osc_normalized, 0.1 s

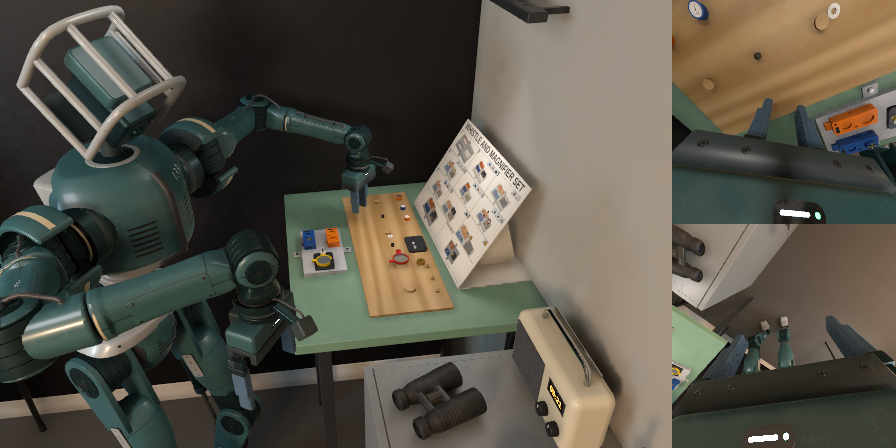R 495 -223 260, 0 0 -100, 0 -100 0, 110. L 287 582 60, 0 -1 -100, -12 -99 1, 32. Base. Camera 871 -718 904, -38 75 -54, 90 43 -4

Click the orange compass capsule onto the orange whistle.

[0.000, 0.000, 0.000, 0.000, 0.000, 0.000, -1.00, 0.067, 0.165, -0.001, -0.007, 0.002, -0.097, 0.41, 0.000, 0.000, 0.000]
